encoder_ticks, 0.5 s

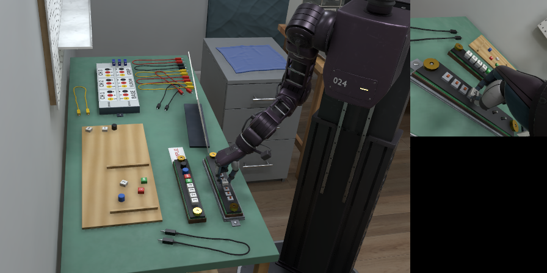R joints -36 9 2 130 -21 -71 55, 252 -258 51, 0 0 -100, 69 -73 0, 5, tips 13 27 104, 13 51 105, 5 38 52, -9 36 47, -18 35 43. Torso joints 741. Base. Camera 1223 226 896, -73 -42 -54, -54 84 7
1642,2151,2070,3528,1808,1236,2673,5,13,27,104,13,51,105,5,38,52,-9,36,47,-18,35,43,741,0,0,2048

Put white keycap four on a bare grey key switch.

1645,2163,2061,3503,1806,1250,2695,0,19,58,89,19,22,90,5,38,52,-9,36,46,-18,35,43,740,0,0,2048
